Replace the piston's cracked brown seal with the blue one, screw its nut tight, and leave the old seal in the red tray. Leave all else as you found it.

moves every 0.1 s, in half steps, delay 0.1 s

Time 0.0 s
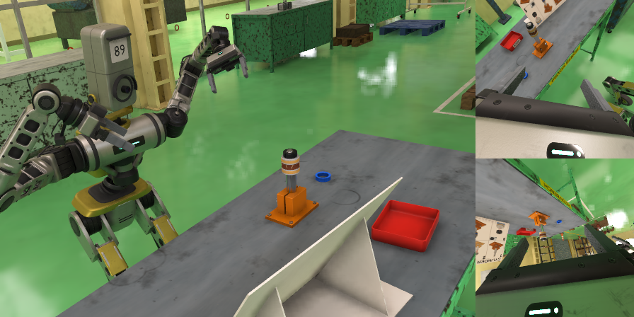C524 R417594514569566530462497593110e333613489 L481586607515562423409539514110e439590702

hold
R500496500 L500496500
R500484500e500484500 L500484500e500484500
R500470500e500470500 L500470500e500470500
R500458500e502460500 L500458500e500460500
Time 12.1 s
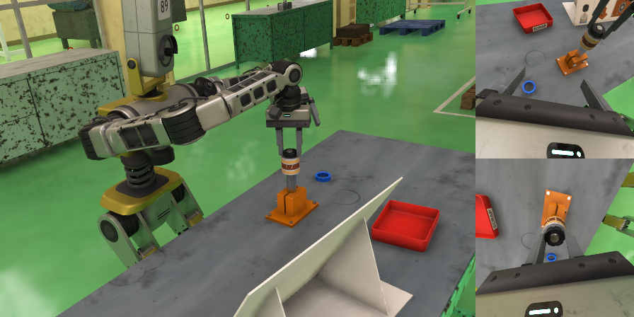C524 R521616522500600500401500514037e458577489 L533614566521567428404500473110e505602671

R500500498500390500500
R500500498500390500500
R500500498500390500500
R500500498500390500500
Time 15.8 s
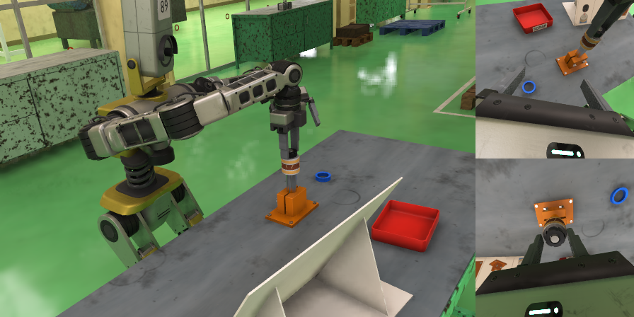C524 R520616522500600500564500577047e457574489 L532614566521567428404500473110e505602671

R500500500500610500500
R500498500500610500500
R500500500500584502500
R500500500500540502500
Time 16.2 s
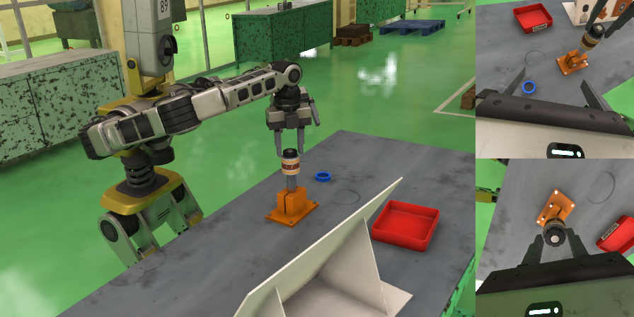C524 R520616522500600500600500496047e457570490 L532614566521567428404500473110e505602671

hold
hold
R500500500500498500460
R500500500500500500460
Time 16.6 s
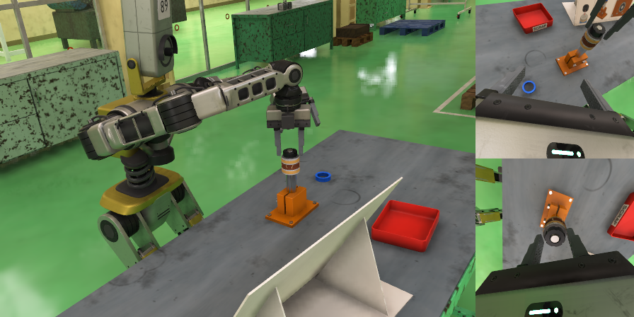C524 R520616522499600500599501486044e457570490 L532614566521567428404500473110e505602671

R498500500500500500463
hold
R500500500500474500500
R500500500500430500500
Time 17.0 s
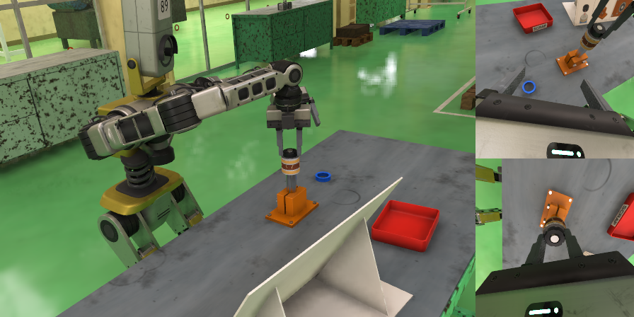C524 R521616522500600500599500489037e457571490 L533614566521567428404500473110e505602671

R500500500500400500500
R500500500500392500500
R500500500500390500500
R500500500500390500500
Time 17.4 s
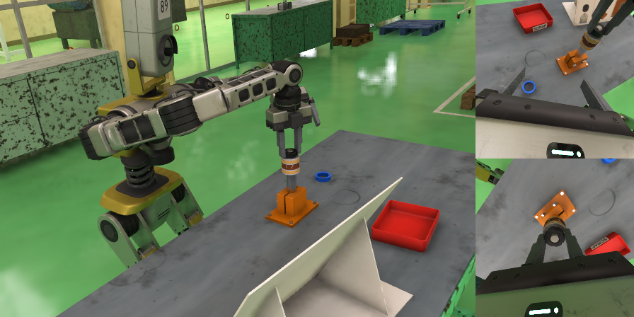C524 R521616522500600500581500558037e457572490 L532614566521567428404500473110e505602671

R500500500500390500500
R500500500500390500500
R500500500500390500500
R500500500502390500500
